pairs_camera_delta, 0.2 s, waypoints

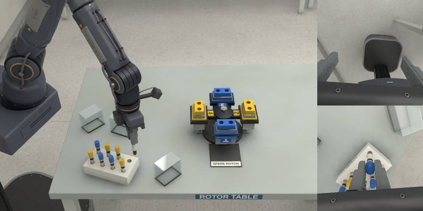R -78 98 1275, 5 77 64, 42 56 -71, 14. L -591 -501 1681, 5 77 64, 89 26 -38, 110. Base. Camera 1015, -5 -77 -64

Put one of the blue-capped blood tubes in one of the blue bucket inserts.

R: position x=+44 y=-25 z=-6 rotation rx=-0.2 ry=-2.3 rz=-1.9 grip=-8 | L: position x=+0 y=+0 z=+0 rotation rx=+0.0 ry=+0.0 rz=+0.0 | base forward=+0 left=+0 turn_left=+0.0
